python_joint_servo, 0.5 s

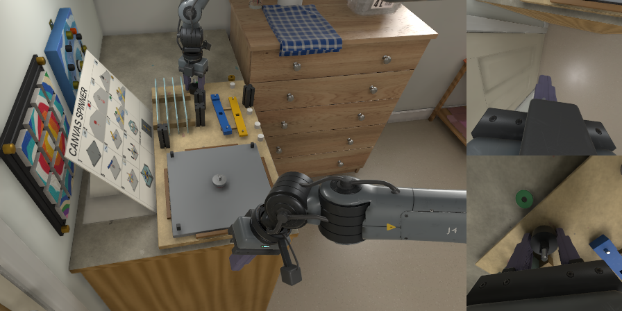R joints 18 55 -66 63 -37 -12 23, 294 -496 834, 0 0 -100, -86 51 0, 43. L joints -31 32 -19 116 -4 -57 -50, 291 250 965, 37 0 -93, -93 0 -37, 0. Torso joints 786. Base. Camera 373 506 1572, -16 -65 -74, -98 19 4
right.servo_j([0.311, 0.962, -1.158, 1.096, -0.653, -0.214, 0.407])
right.gripper.move(0.043)
left.servo_j([-0.536, 0.554, -0.331, 2.016, -0.077, -0.988, -0.873])
left.gripper.move(0.000)
torso.move(0.786)
base.move(0.000, 0.000, 0.000)

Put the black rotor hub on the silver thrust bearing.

right.servo_j([0.306, 1.002, -1.145, 1.164, -0.672, -0.233, 0.433])
right.gripper.move(0.033)
